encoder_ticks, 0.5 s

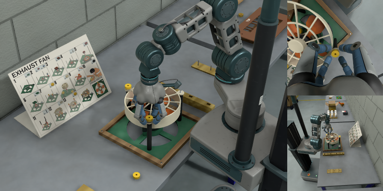R joints 29 -109 13 106 0 61 -19, 270 276 970, 0 0 -100, -15 99 0, 38, tips 0 -28 158, 29 0 158, 0 29 157, -28 0 158. Torso joints 578. Base. Camera -609 1089 2024, 58 -52 -63, -67 -74 0
2376,813,2193,3255,2046,2743,1834,38,0,-28,158,29,0,158,0,29,157,-28,0,158,578,0,0,2048

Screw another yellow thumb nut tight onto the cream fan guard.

2313,871,2160,3298,2042,2734,1071,38,0,-28,158,28,0,158,0,28,157,-28,0,158,578,0,0,2048
